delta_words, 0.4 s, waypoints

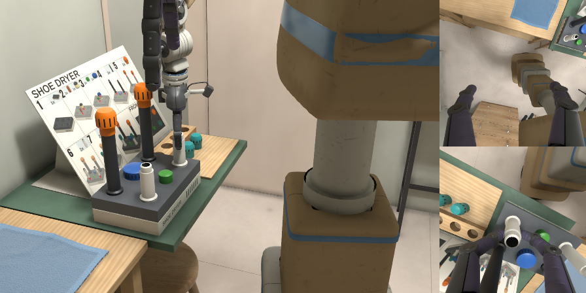R -103 529 1075, 0 100 1, 7 1 -100, 23, tips 0 -21 145, 0 19 146. L -65 164 552, 0 100 0, 6 0 100, 126, tips 0 75 146, 0 -74 147. Base. Camera 666, 0 45 89, 100 1 0

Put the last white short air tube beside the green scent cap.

R near 1 tipnear 1 ccw 1 open 7t500495500i500504500 L right 0 tipaway 0 B500500500
